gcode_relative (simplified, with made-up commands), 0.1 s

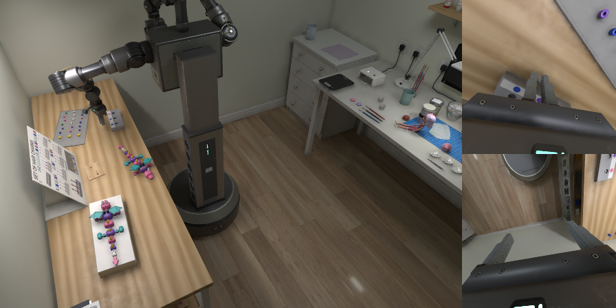R 456 34 417, 0 0 -100, 0 100 0, 110. L 293 502 43, 0 0 -100, 96 29 0, 11. Base. Camera -1542 542 1299, 65 -33 -68, -46 -89 0

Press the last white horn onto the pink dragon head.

T2 G91 G1 X-16.0 Y-3.8 Z14.9 A0.0 B-0.1 C-3.3 S0.5
